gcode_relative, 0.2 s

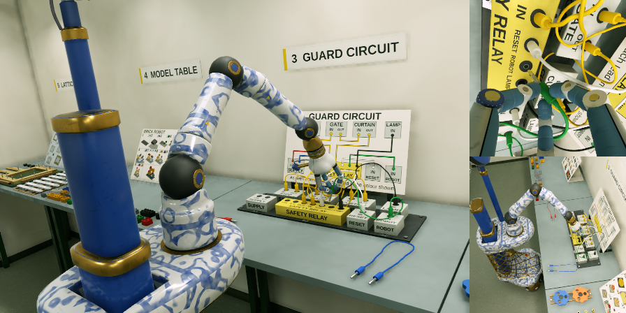R 631 -117 860, 41 -9 -91, 89 -18 42, 14, tips 0 -19 146, 12 4 146, -13 3 146. Base. Camera -554 -710 1322, 74 63 -24, 63 -77 -12

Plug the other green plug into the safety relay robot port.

G91 G1 X0.2 Y0.1 Z-1.1 A0.1 B-0.2 C0.1 S0.0
